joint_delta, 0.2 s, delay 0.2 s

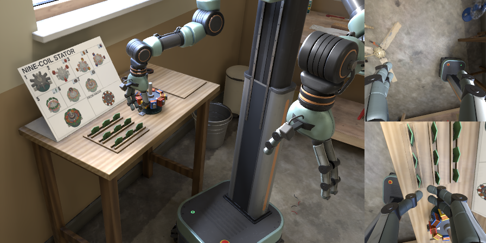R joints -7 -7 93 -11 -85 75, 383 -217 109, 2 -8 -100, 26 -96 8, 9, tips 0 -14 145, 12 12 146, -12 12 146. L joints 18 55 85 54 -105 86, 465 546 376, 0 0 -100, 0 -100 0, 126, tips 0 75 145, 12 -74 147, -12 -74 147. Torso joints 945. Base. Camera 991 842 835, -52 -66 -54, -80 60 4

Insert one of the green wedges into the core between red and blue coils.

R497498504498500500499t500500500i500500500m500500500 L496504502505503501500 B511485536
